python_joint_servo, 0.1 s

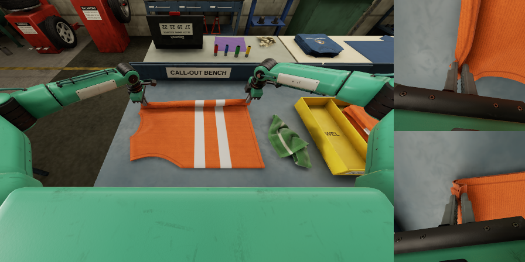R joints 89 44 -103 86 -98 68 -46, 693 -291 872, 18 0 -98, -98 0 -18, 8. L joints 80 47 -91 89 75 -74 -46, 678 298 861, 18 1 -98, -98 0 -18, 7. Torso joints 618. Base. Head 0 56. Camera 127 0 1397, 56 0 -83, 0 -100 0
right.servo_j([1.550, 0.776, -1.797, 1.504, -1.702, 1.187, -0.800])
right.gripper.move(0.008)
left.servo_j([1.394, 0.818, -1.592, 1.551, 1.311, -1.290, -0.798])
left.gripper.move(0.007)
torso.move(0.618)
base.move(0.000, 0.000, 0.000)
head.move(0.001, 0.978)

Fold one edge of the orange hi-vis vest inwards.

right.servo_j([1.567, 0.826, -1.799, 1.602, -1.760, 1.169, -0.736])
right.gripper.move(0.006)
left.servo_j([1.399, 0.854, -1.589, 1.621, 1.274, -1.277, -0.757])
left.gripper.move(0.000)
